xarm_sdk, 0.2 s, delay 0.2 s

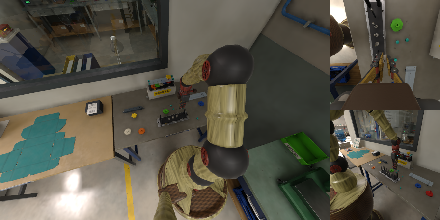R 498 -120 139, 1 0 -100, 100 -4 1, 10. Base. Camera 43 169 891, 51 -17 -84, -31 -95 0
arm.set_servo_cartesian([498.5, -120.3, 139.2, 179.5, 0.1, 87.9])
arm.set_gripper_position(66)
base.move(0.0, 0.0, 0.0)

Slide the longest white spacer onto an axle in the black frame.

arm.set_servo_cartesian([467.7, -115.1, 136.8, 180.2, -0.1, 88.0])
arm.set_gripper_position(0)
base.move(0.2, 0.1, 0.0)
